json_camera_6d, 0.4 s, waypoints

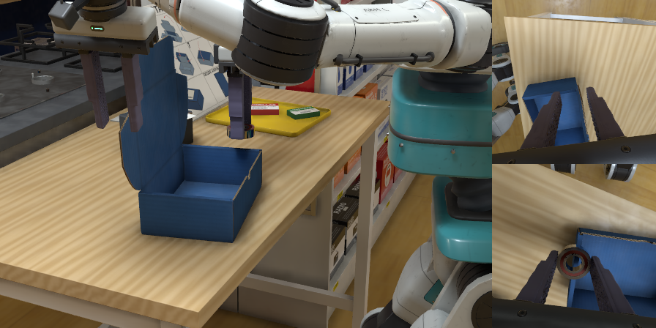R -9 -68 1328, 1 93 37, -22 36 -91, 51. L -182 -64 1019, 2 81 58, -98 -11 19, 40. Base. Camera 533, -1 -93 -36
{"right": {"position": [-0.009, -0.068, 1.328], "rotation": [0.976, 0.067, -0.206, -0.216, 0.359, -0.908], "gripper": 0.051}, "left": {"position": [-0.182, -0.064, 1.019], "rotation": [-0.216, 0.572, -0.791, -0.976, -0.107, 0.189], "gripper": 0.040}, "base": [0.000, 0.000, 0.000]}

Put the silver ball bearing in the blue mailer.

{"right": {"position": [-0.035, -0.025, 1.216], "rotation": [0.976, 0.072, -0.204, -0.216, 0.353, -0.911], "gripper": 0.028}, "left": {"position": [-0.181, -0.064, 1.019], "rotation": [-0.216, 0.573, -0.790, -0.976, -0.107, 0.189], "gripper": 0.040}, "base": [0.000, 0.000, 0.000]}
